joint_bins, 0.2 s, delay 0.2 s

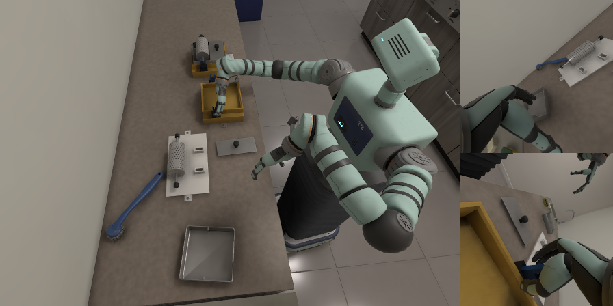R joints 28 55 -4 90 120 -92 -47, 505 -343 85, 40 5 -91, 14 98 11, 36, tips 13 14 104, 17 63 105, 4 63 105. L joints 104 58 -71 120 115 -114 129, 425 100 258, 0 1 -100, -99 -14 0, 81, tips 13 10 103, 18 -89 104, 3 -89 105. Torso joints 377. Base. Camera 630 440 950, -12 -53 -84, -97 24 -1

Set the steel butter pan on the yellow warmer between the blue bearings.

128 129 128 128 129 128 128 112 128 128 128 128 128 128 128 128 128 128 128 128 128 128 128 128 255 128 128 128 128 128 128 128 128 128 128 128 128 128
